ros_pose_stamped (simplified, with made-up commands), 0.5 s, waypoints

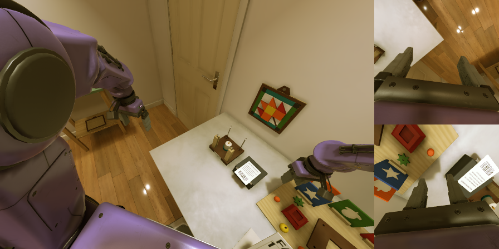R 425 -334 177, 1 1 -100, -17 99 1, 42. L 401 330 329, 0 0 -100, 0 100 0, 94. Base. Camera 126 24 714, 64 20 -74, 30 -95 0
right_pose: {position: {x: 0.4254, y: -0.3342, z: 0.1765}, orientation: {x: -0.083, y: 0.997, z: 0.004, w: 0.003}}
right_gripper: {position: 0.0424}
left_pose: {position: {x: 0.4008, y: 0.3299, z: 0.3291}, orientation: {x: 0.000, y: -1.000, z: 0.000, w: 0.000}}
left_gripper: {position: 0.0940}
base: {forward: 0.0000, left: 0.0000, turn_left: 0.000}

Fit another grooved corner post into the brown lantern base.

right_pose: {position: {x: 0.3474, y: -0.4758, z: 0.1698}, orientation: {x: 0.079, y: 0.997, z: 0.001, w: -0.002}}
left_pose: {position: {x: 0.4000, y: 0.3302, z: 0.3293}, orientation: {x: 0.000, y: -1.000, z: 0.000, w: 0.000}}
base: {forward: 0.0002, left: 0.0000, turn_left: 0.000}
